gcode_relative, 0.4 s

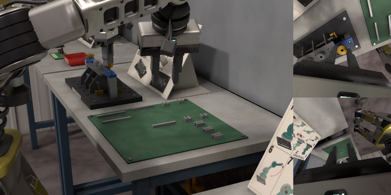R 399 -279 1128, -4 40 -92, -100 -8 1, 30. L 282 518 969, 0 0 -100, -40 -92 0, 30. Base. Camera 294 -1198 1395, 7 95 -32, 100 -8 -4

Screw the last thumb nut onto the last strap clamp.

T2 G91 G1 X0.5 Y0.1 Z-9.5 A0.0 B0.0 C0.0 S0.0
